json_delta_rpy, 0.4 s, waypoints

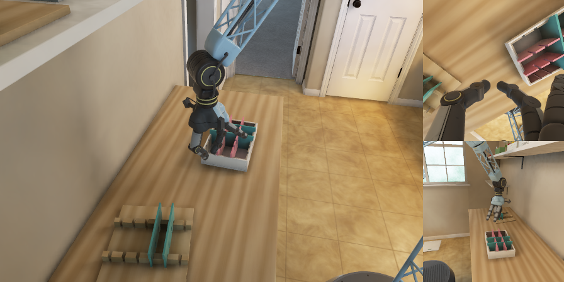R 706 -238 138, -5 -4 -100, -73 -68 6, 12, tips 0 -19 176, 30 123 158, 0 17 178, -30 125 157. Base. Camera 689 547 757, 1 -80 -60, -100 -3 2

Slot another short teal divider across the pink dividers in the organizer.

{"arm": {"position": {"x": 57.5, "y": 144.0, "z": -2.5}, "rotation": {"roll": 0.7, "pitch": -0.5, "yaw": -24.9}, "thumb": {"thumb_x": 0.0, "thumb_y": 0.7, "thumb_z": -0.1}, "index": {"index_x": 0.0, "index_y": 2.5, "index_z": -2.5}, "middle": {"middle_x": 0.0, "middle_y": 0.1, "middle_z": -0.1}, "ring": {"ring_x": 0.0, "ring_y": 0.0, "ring_z": 0.2}}, "base": {"forward": -0.1, "left": 0.0, "turn_left": 0.0}}
